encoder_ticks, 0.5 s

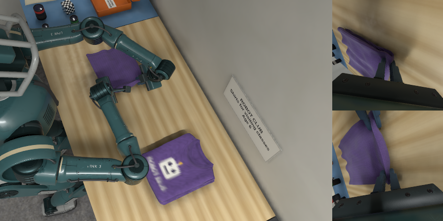R joints 79 23 -86 121 -119 70 101, 370 64 20, 25 45 -85, 5 -89 -46, 13. L joints 95 -3 -111 48 -75 110 -124, 502 79 20, -32 43 -84, 5 -88 -47, 13. Torso joints 256. Base. Camera 248 -595 1134, 25 40 -88, 93 -36 10
2942,2305,1070,3427,697,2847,3196,13,3131,2017,786,2597,1198,3305,632,13,256,0,0,2048

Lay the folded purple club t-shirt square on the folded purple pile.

2941,2302,1068,3424,696,2846,3196,8,3131,2018,786,2597,1199,3305,632,9,256,0,0,2048
